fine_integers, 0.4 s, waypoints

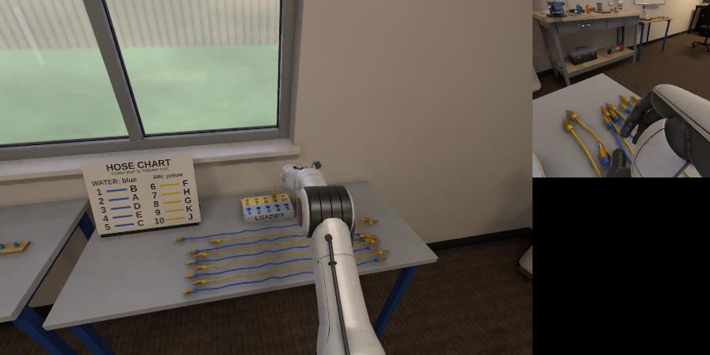R 706 -287 70, 27 -45 -85, -86 -50 0, 10, tips 24 45 154, 25 89 157, 9 62 105, -14 57 94, -30 56 85. Base. Camera 30 140 774, 82 -15 -56, -18 -98 0
70591,-28749,6985,24185,-13890,6888,964,2442,4464,15440,2459,8930,15709,917,6185,10495,-1390,5701,9413,-3024,5577,8488,0,0,0

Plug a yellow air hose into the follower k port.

69568,-26289,6630,21727,-16719,6176,987,2445,4373,15476,2488,8914,15689,910,6193,10514,-1395,5700,9414,-3004,5577,8499,8,5,0
